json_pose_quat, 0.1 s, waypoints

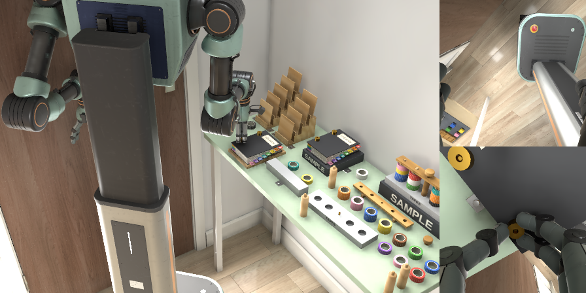R 389 -217 60, 0 0 -100, -97 -24 0, 6, tips 0 -12 145, 12 12 146, -12 11 146. L 140 243 138, -1 1 -100, -2 -100 -1, 126, tips 0 75 145, 12 -74 147, -12 -74 147. Base. Camera -1226 -571 1206, 78 21 -58, 25 -97 -2
{"right": {"position": [0.389, -0.217, 0.060], "rotation": [0.000, -0.787, 0.617, 0.000], "gripper": 0.006, "thumb": [0.000, -0.012, 0.145], "index": [0.012, 0.012, 0.146], "middle": [-0.012, 0.011, 0.146]}, "left": {"position": [0.140, 0.243, 0.138], "rotation": [0.005, -1.000, 0.011, 0.003], "gripper": 0.126, "thumb": [0.000, 0.075, 0.145], "index": [0.012, -0.074, 0.147], "middle": [-0.012, -0.074, 0.147]}, "base": [0.000, 0.000, 0.000]}

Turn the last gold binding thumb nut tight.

{"right": {"position": [0.388, -0.218, 0.060], "rotation": [0.000, -0.791, 0.611, 0.001], "gripper": 0.000, "thumb": [0.000, -0.009, 0.144], "index": [0.012, 0.009, 0.146], "middle": [-0.012, 0.008, 0.145]}, "left": {"position": [0.140, 0.242, 0.138]}, "base": [0.000, 0.000, -0.001]}
